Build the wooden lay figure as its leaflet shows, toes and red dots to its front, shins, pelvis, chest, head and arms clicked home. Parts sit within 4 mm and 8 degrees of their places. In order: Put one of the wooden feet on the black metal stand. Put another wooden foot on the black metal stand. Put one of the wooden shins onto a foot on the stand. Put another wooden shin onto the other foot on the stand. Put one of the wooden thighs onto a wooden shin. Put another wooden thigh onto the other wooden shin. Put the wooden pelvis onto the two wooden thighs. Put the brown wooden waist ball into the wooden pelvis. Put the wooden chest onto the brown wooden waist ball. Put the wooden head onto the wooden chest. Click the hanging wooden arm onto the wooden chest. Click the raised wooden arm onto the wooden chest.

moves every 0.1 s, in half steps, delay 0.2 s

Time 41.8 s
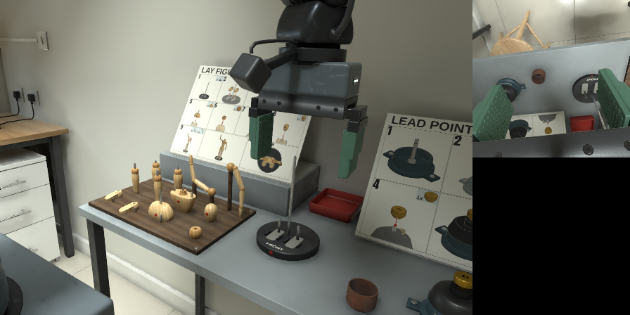C518 R519531340500600499415501552094e451441311

hold
B505500495
B518500482
B534499466
R504502504 B545498454
B548498451
B542498458
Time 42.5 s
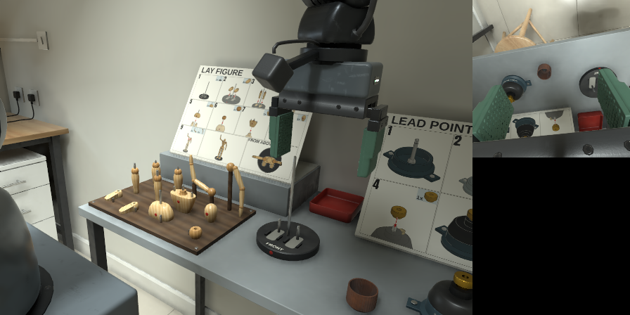C518 R527531342500600499418501558094e456441315

B529499472
B513500489
hold
hold
hold
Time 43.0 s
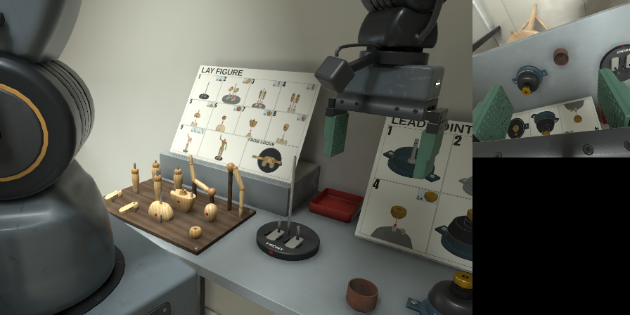C518 R541531344500600499425501566094e469441326

hold
hold
hold
hold
R500502500
R500510500e500512500
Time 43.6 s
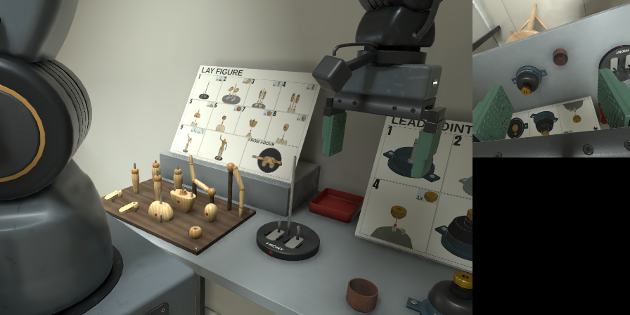C518 R541531344500600499425501566094e469441326

R500524500e500524500
R500534500e500536500
R500542500e500540500
R500550500e504544501
R500554500e504544501
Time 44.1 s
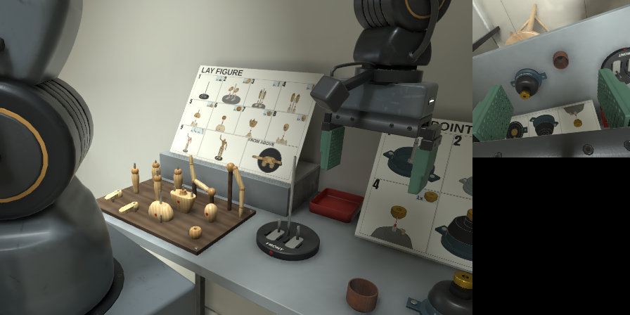C518 R541538344500600499425501566094e469447326

R500548500e502544501
R500542500e500544500
R500540500e498542499
R500542500e500542500
R500540500e500542500
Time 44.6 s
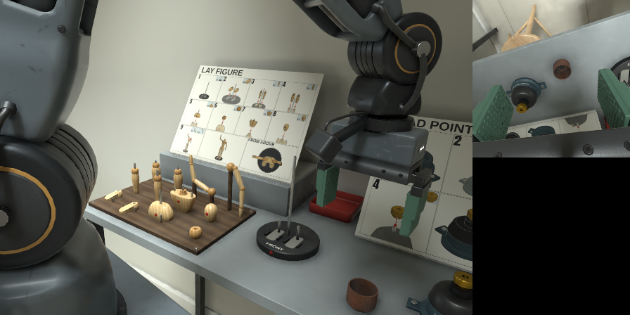C518 R541551344500600499425501566094e470459326

R500542500e500542500
R500544500e500542500
R500542500e500542500
R500540500e498542499
R500542500e500542500
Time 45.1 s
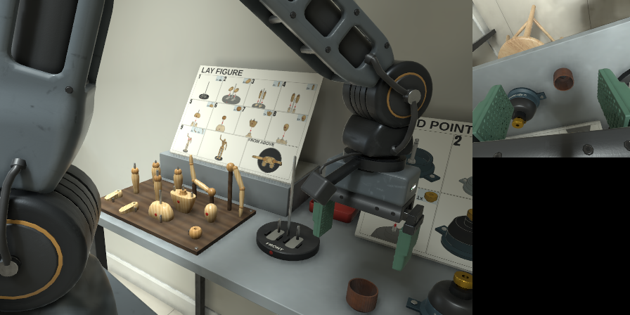C518 R541562344500600499425501566094e470470326

R500542500e500542500
R500542500e500542500
R500540500e498542499
R500540500e500542500
R500540500e500542500
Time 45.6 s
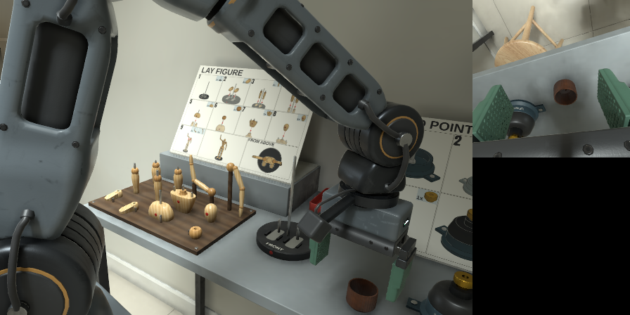C518 R541573344500600499425501566094e470481326

R500536500e497542500
R500526500e494538498
R500512500e496522499
R500504500
hold
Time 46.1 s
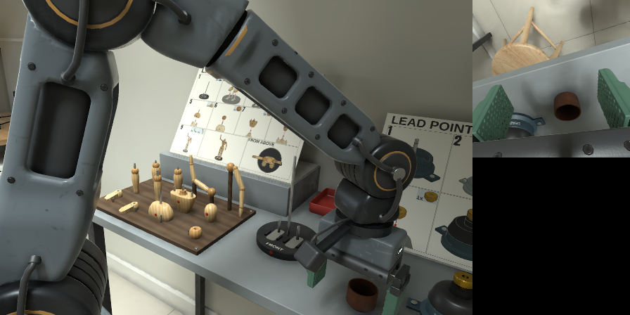C518 R541581344500600499425501566094e469491326

hold
hold
hold
R480500515500500500477
R459500532501502498500
R436500548503502497500
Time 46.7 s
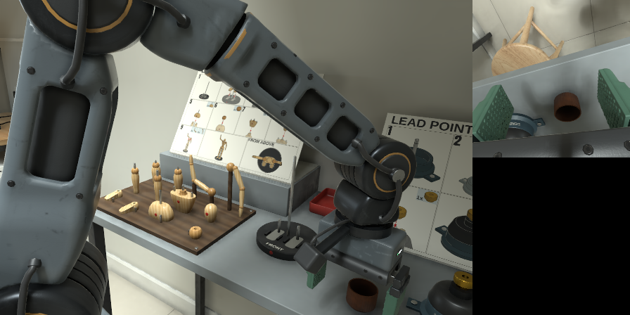C518 R540581344500600499425501566094e468490326

R421500560505502497500
R412500568505502497500
R411502570504502498500
R411504570504502498500
R411504570504502498500
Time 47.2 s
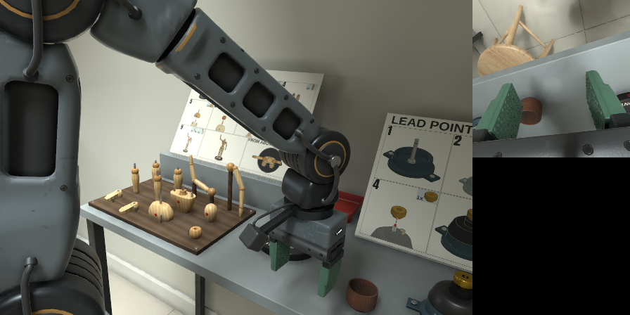C518 R522581359504600502426501567071e454489324

R411502570504502498500
R411502570504502498500
R411504570506502499500
R408504570506502499500
R410504571504502498500
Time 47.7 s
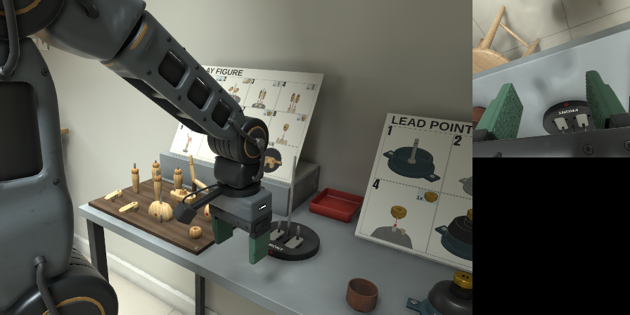C518 R499582377507600505427502569071e449488319

R411504570503502500500
R411504570503502500500
R410504571504502498500
R410504571
R411506570506500499500
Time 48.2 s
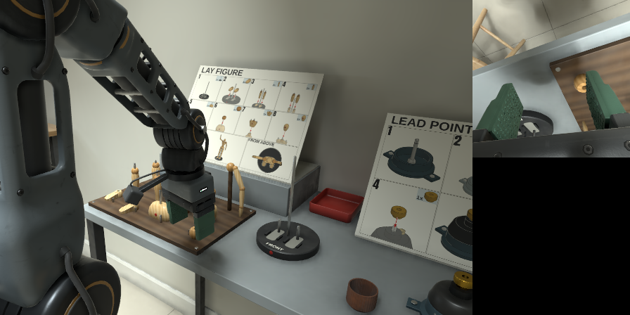C518 R475583396509599508429501570071e451488325

R411506570506502499500
R410506571504502498500
R411506572504502498500
R411506572504502498500
R414506572504502498500
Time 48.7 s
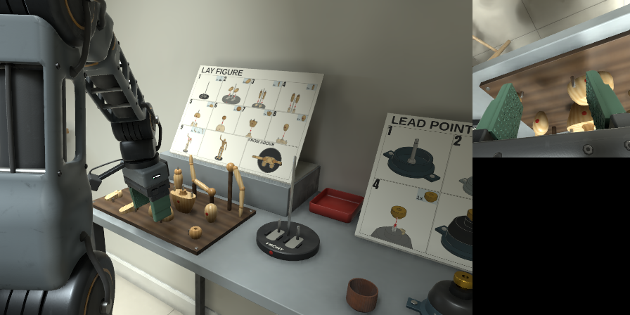C518 R452584415512599511430501571071e449491339

R418506567504502498500
R435506556
R454504538
R477502522
hold
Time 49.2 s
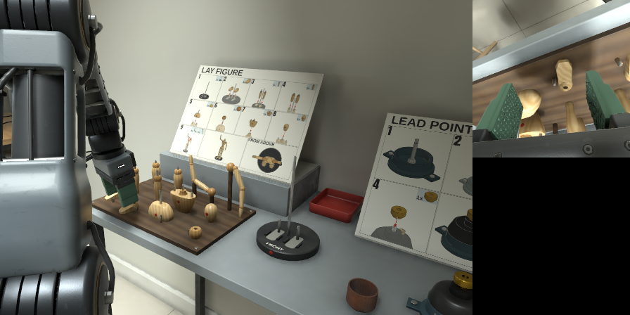C518 R433585430514598513431500573071e443495352

hold
hold
R507508498501506498464
R514520496501510498500
R511534499500508500500
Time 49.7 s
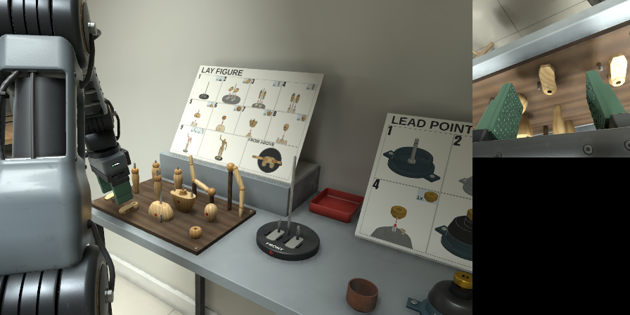C518 R431586433515598514432500574071e442496355

R504540501500504500500
R502536501
R500526500
R500514500
hold
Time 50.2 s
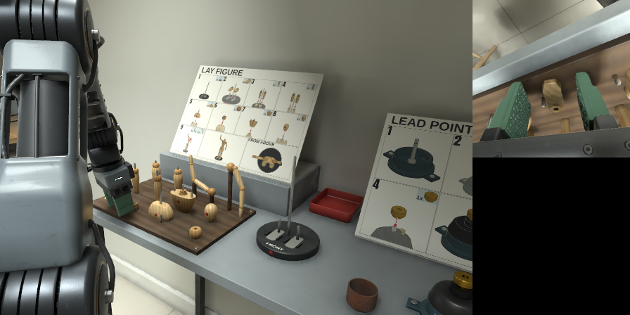C518 R432594433515598513435500576048e441498358

hold
R501498498500502500465
hold
R500500500500500500500
hold
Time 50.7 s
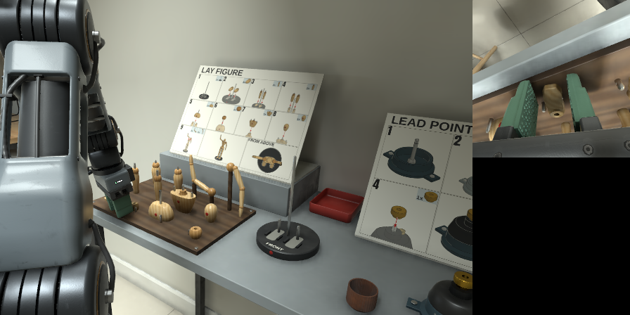C518 R432595433515598513436500577035e441499359

hold
hold
hold
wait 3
R500480500
R503458500
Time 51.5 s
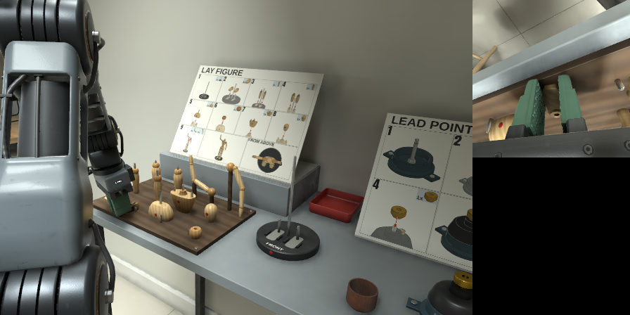C518 R432596433515598513436500576019e441499359

R519436495500498500500
R540426491500494500500
R562428483500492500500
R580438477498492499500
R593452470498492499500
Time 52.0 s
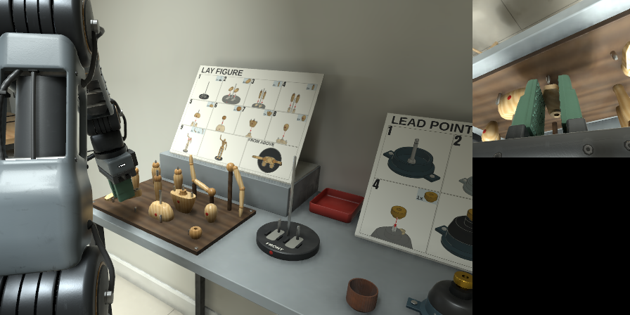C518 R438582431515598514433499575019e445494349

R600466465498492499500
R602484462500494500500
R602498459498494499500
R602506456500494497500
R603512454500494497500
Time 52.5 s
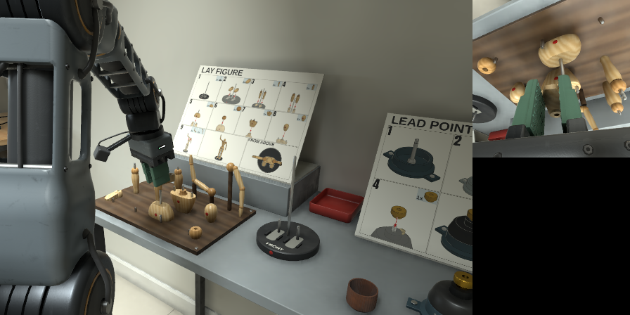C518 R463572422514598514428500570019e452490337

R602516453500496500500
R602520453500496500500
R600520452498494499500
R600520452500494497500
R600520449500494497500
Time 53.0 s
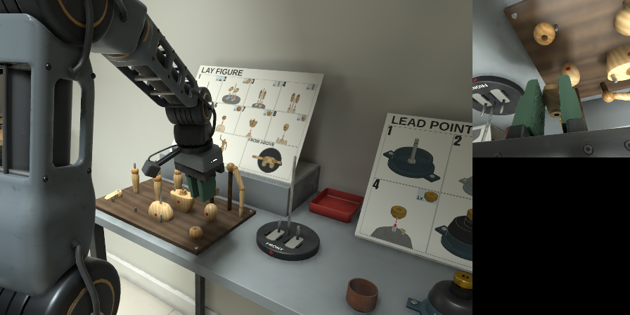C518 R486576411513598515425500566019e454489332

R600520449498494499500
R600516449498494499500
R596514454498494499500
R577510462
R552508473
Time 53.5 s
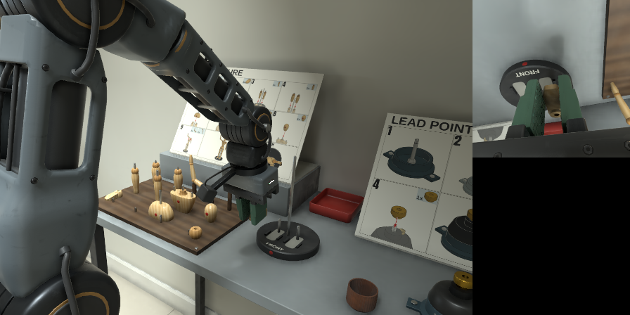C518 R512580397512598515421501562019e460490333

R527502486
R511502496
hold
hold
hold
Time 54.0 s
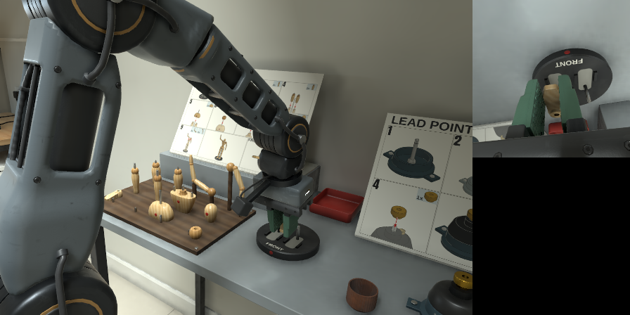C518 R524582391513598514420501560019e464491334

hold
R509506515
R519512528
R524514534
R519512531
R511506519
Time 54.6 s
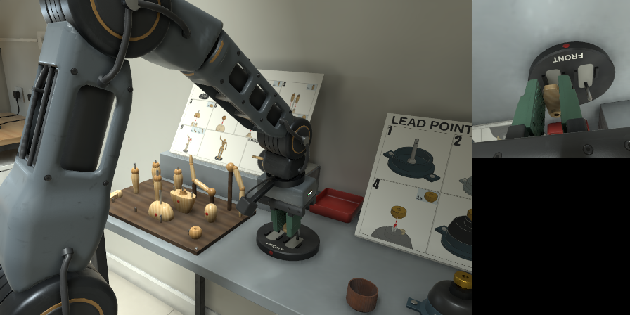C518 R527583395512598514420501560019e467492337

R505502507
hold
R500500500502500501500
R500500500
hold
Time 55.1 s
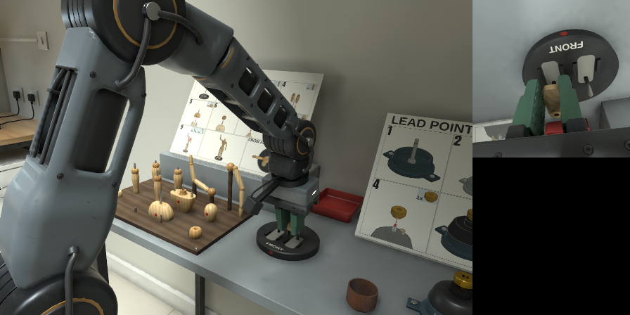C518 R529585398512598514420501560019e470493340

hold
R501504498
R501508498
R500510500500502500500
R500510500
hold
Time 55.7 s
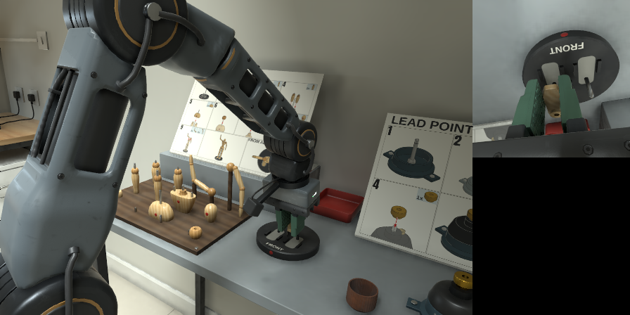C518 R529586398512598515420500561019e471494341

hold
hold
R498504499
R498508499
R498512499
R498512499
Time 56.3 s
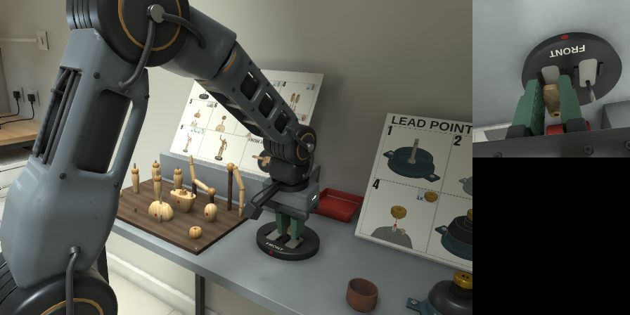C518 R529587398512598515421501561019e471494341

R498512499
R498512499
R498514499
R498514499
R498512499
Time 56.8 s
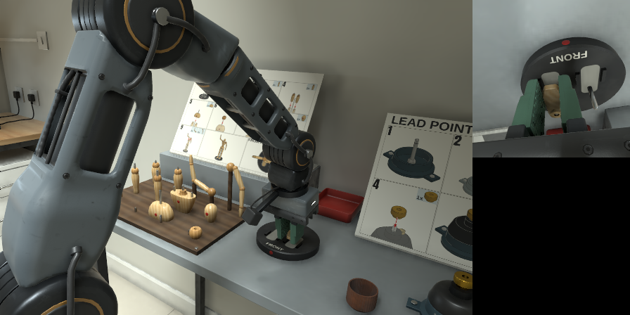C518 R529590398512598515421501561019e472494342

R500498500
hold
hold
hold
hold
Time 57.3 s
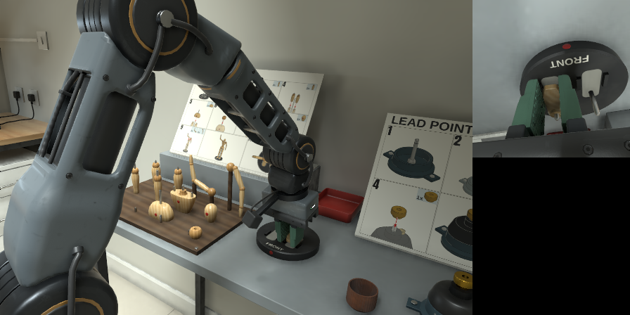C518 R529591398512598515421501561019e473495343

hold
R498498499500500500510
R498498499500500500508
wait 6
R492488488
R479476478500500500508
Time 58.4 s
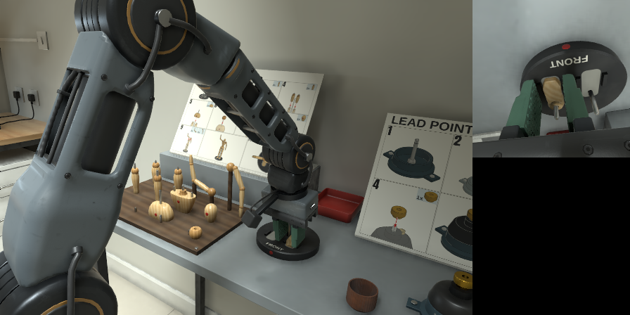C518 R529591398512598515421501561027e472495342

R465470477
R452470487
R431472506501500498500
R412474527
R403476538501502498500
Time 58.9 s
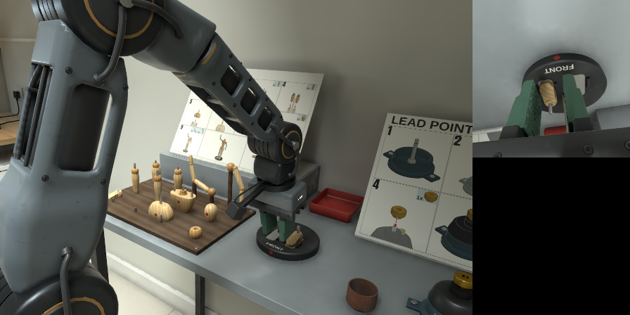C518 R520584394512598515421501561029e465491336

R402478542
R401480546503502500500
R403482551
R405484552
R405486555502502501500
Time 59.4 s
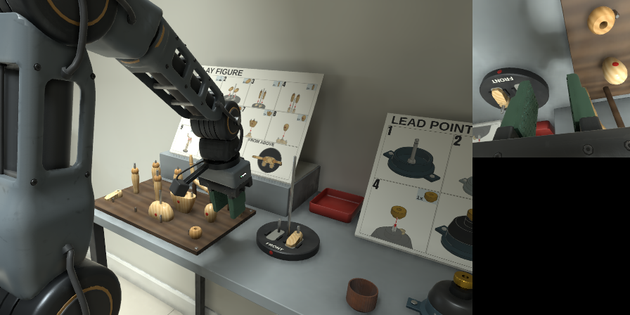C518 R495578405515597517422501562035e455489331

R404488556503502500500
R404490556
R405494557501500498500
R407498559503502500500
R406502560
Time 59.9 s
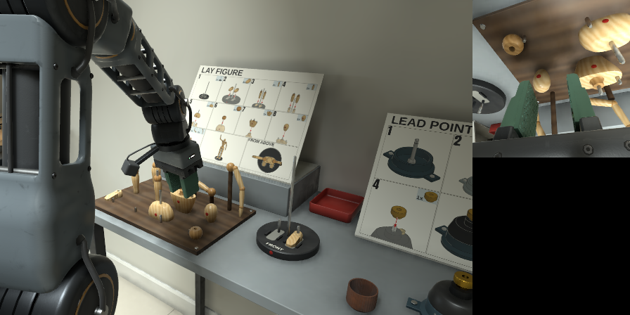C518 R470575419516597518423501563035e453490334

R407506559
R405512557500500500500
R405516557501500498500
R407522556
R408528554
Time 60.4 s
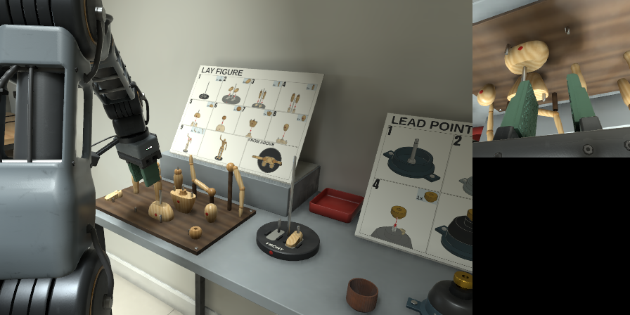C518 R443576436518597519424502564035e446494350

R409534550502502501500
R411534547
R430528536
R453520527
R476510514
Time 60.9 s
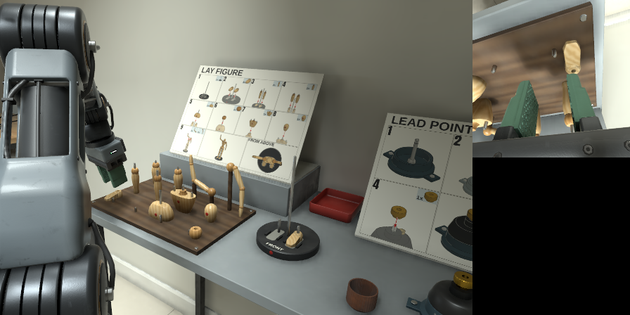C518 R421584449518596519424501565035e436503365

hold
R499500502
hold
R502500504500500500497
R516506515497500503497
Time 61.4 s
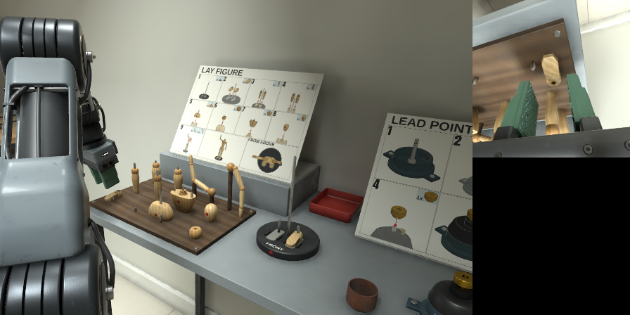C518 R418585451518596520424501565035e434505367

R527514530493500505500
R527530530492502507500
R518542522495502506500
R508542512497500503500
R503532505
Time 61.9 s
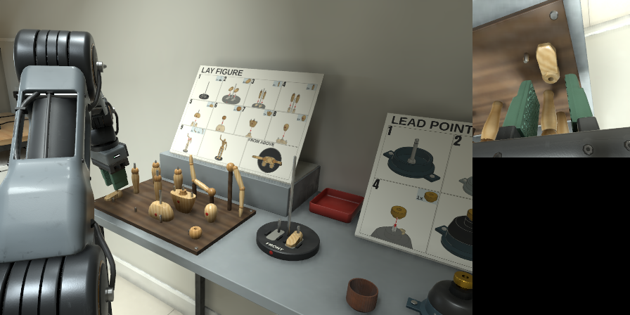C518 R423591456514598515425500566032e436510373

R500516500
R500506500
hold
R500500500500500500468
hold
hold
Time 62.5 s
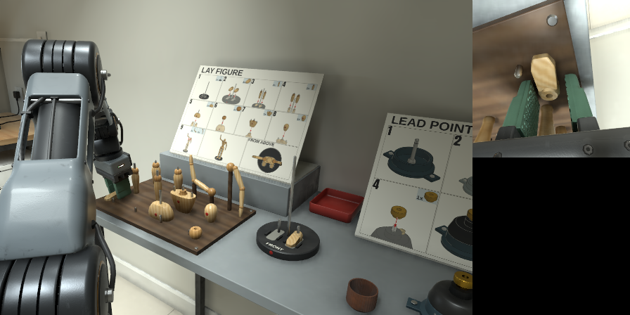C518 R423595457513598515424501566032e436512375

hold
hold
hold
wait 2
R494496508
R490494515
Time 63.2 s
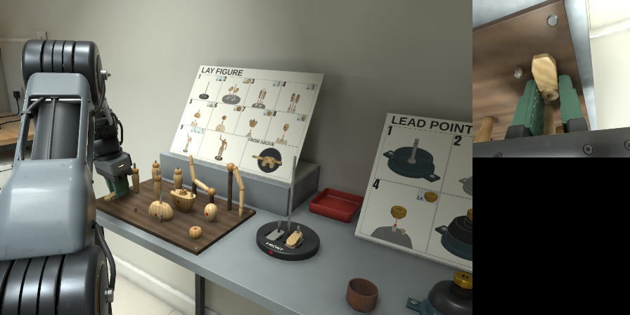C518 R423595457513598515424501566020e436512375

R490498515
R493504512
R495506506
R497502503
hold
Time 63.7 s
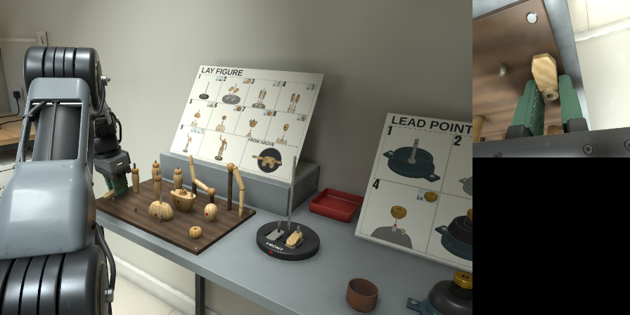C518 R421595460514598515425501566020e435514377

hold
R500500500500500500516
hold
hold
hold
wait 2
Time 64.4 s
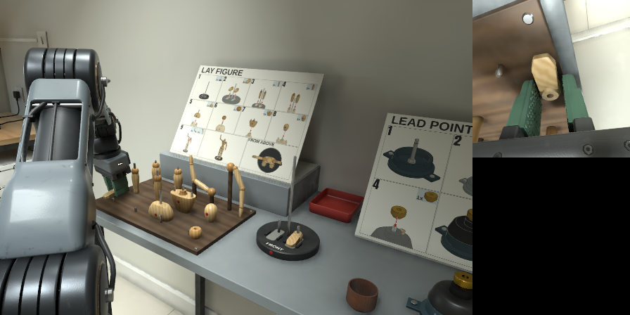C518 R421595460513598515424501566035e435514378

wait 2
R492500488504500498500
R482500478507498495500
R477498474508498493500
R479498478507498495500
R487500487
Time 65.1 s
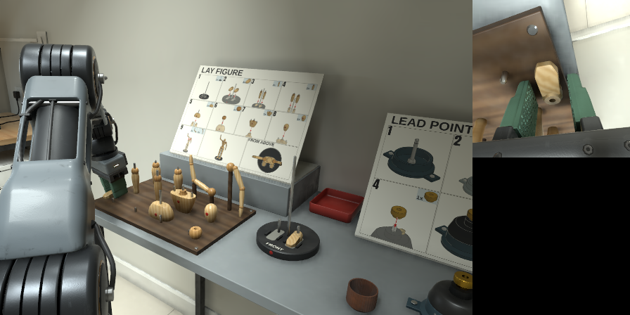C518 R419595457516597518424500565036e433512374

R497500495501500498500
hold
R500498500500500500464
R500500500
hold
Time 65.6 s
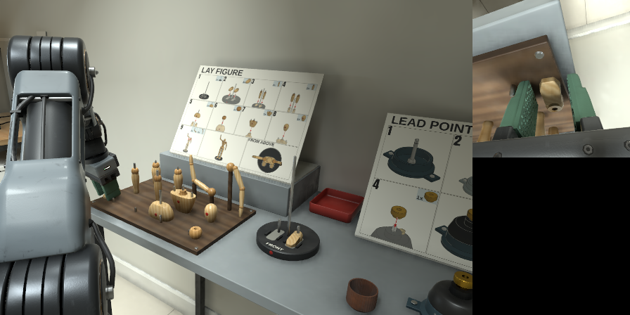C518 R416595455518596520424500565036e432511373

hold
hold
hold
hold
hold
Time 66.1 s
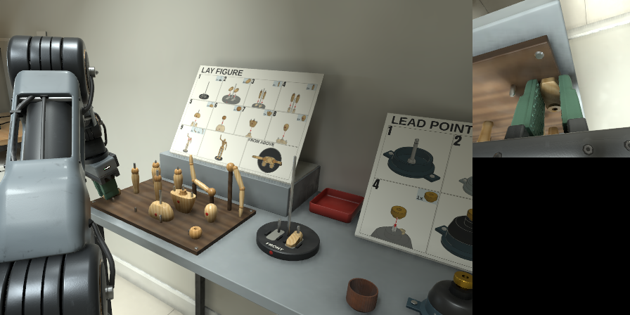C518 R416595455517596520424500565019e432511373

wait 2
R500480500
R504458498
R523442485
R545440469
R568442457
R581448450498498499500
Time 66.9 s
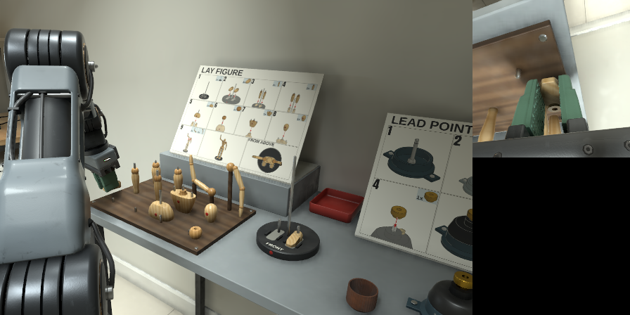C518 R419586453517596521424500565019e436505367

R590458449
R594466447
R597476449
R600484452
R602492453498498499500
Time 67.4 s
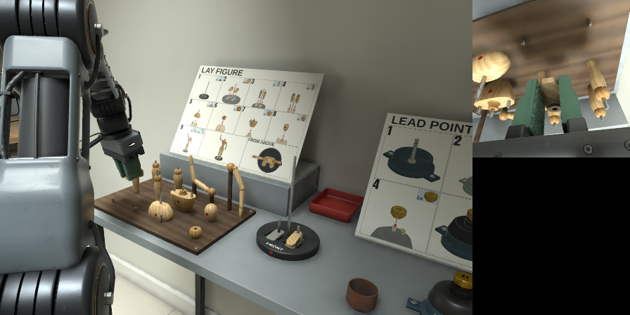C518 R439576441517596521423500564019e444496354

R603498454
R603504454500498500500
R603508457
R605512459
R605516461
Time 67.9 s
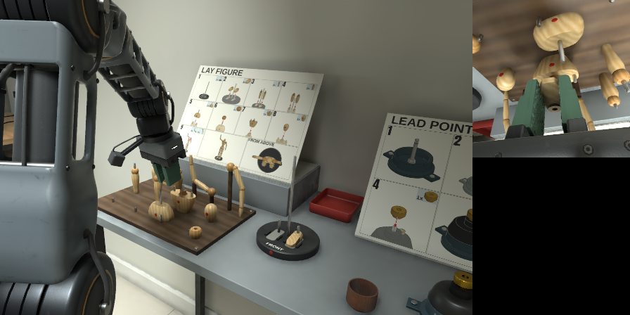C518 R468574427516596520422500562019e453491340

R605518461498498499500
R604518463
R604520463
R606522464500498497500
R602522462
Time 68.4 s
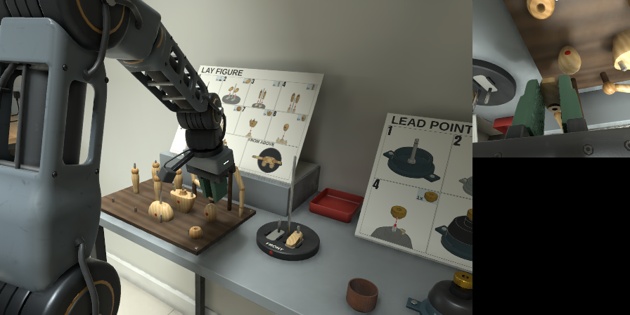C518 R495578416516597520421500562019e458491338

R597522459500498500500
R574520465
R550516473
R524510486
R509504495
